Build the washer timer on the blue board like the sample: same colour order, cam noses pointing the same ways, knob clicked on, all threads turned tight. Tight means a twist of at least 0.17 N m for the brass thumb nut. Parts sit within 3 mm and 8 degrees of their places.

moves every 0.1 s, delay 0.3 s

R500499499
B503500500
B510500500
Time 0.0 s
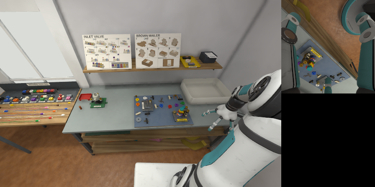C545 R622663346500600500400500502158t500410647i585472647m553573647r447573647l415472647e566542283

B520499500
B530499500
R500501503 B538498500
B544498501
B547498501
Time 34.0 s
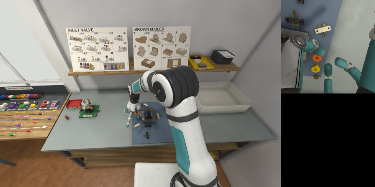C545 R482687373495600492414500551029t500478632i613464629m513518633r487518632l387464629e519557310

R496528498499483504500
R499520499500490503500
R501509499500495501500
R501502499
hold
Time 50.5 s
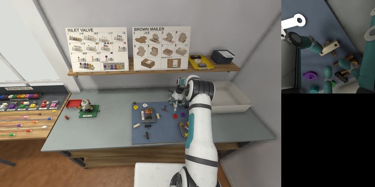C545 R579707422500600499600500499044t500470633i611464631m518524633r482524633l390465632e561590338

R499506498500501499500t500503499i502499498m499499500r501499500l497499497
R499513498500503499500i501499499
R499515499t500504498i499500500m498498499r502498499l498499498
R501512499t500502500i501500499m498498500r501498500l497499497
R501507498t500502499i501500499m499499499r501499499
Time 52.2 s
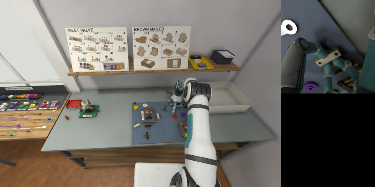C545 R579714422501600500600499496017t500485633i612463629m510514634r490514634l390465632e561593339

R500493499t500504498i494502505m497496497r503497498l505502504
R500487499i494502505m497496498l505501504
R501480495500498500500i494502505l504501503
R501474491500495500500i494502504l504501503
R501462492500489500500l502501501
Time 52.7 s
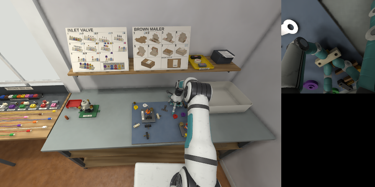C545 R579713422501600500600499496017t500485631i606466635m510514632r490514632l396467637e561593339

R499451493500483500500m496496497
R492448492500478501500i496501503
R483453488500475501500i495502503m496496496
R472465483499473500500
R463476478499471500500i500500499
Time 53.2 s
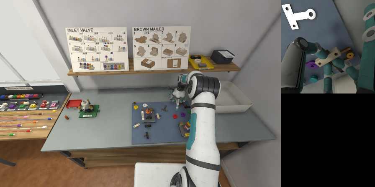C545 R578693418501600500599499516017t500485631i598468640m510513633r490514632l403469642e560580333

R458485475499470500500i499500500
R458489474500470500500i497501501
R457494474500470500500
R457496474499470501500i496501502r504498498
R457498474499471501500
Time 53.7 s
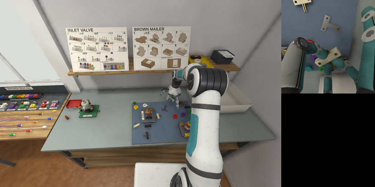C545 R558679407501600500573499568017t500485631i594470643m510513633r489514632l405469643e550561320

R457499474500471500500
R456499473500472500500
R455499472499474501500
R456502473499477501500
R459504475500480501500
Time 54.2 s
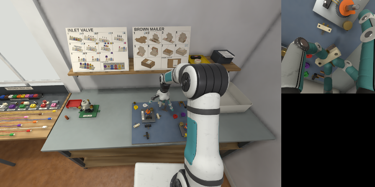C545 R534678393501600500526499597017t500485631i590471645m510514633r490514632l405469643e541554311

R469507481500486501500
R481508487500492500500
R492506493500496500500
hold
hold
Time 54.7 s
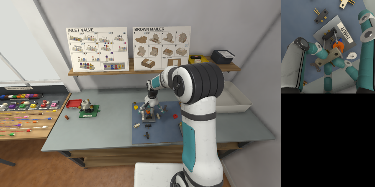C545 R516680383500600500495500600017t500485631i590471645m510514633r490514632l405469643e534551307

hold
R501504500499502501500
R501508501
R501509500t500502499m495496495
R501507499500501500500
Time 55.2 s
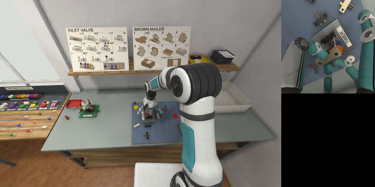C545 R515682382500600500493500600017t500485631i590471645m510514633r490514632l405469643e533551307

R501504499
R501501499
hold
hold
R501510499
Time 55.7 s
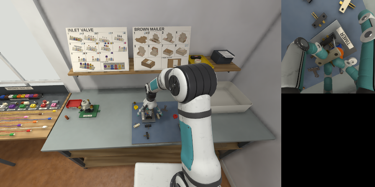C545 R515686382500600499496501600017t500485631i590471645m510513632r490514632l405469643e532553310

R501522499
R501530499
R501531499
R501528499
R501522499
R501512499
